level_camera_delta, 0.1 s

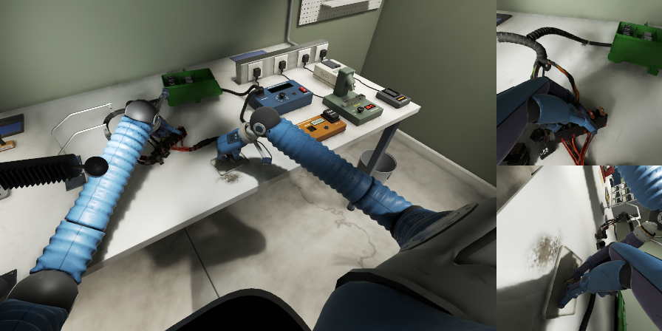R -60 619 640, -6 91 42, -99 0 -15, 20, tips 16 8 144, 16 50 141, 6 35 77, -9 33 65. L -279 595 757, 49 76 44, 84 -28 -45, 11, tips 17 -21 145, 15 -58 142, 6 -36 72, -9 -34 62. Camera 637, 0 72 70, 100 0 0

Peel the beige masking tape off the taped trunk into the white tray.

R500500500500500500524t499486497i500529499m500500502r500499505 L500500500500500500489t499495500i501506498m500500498r500500500
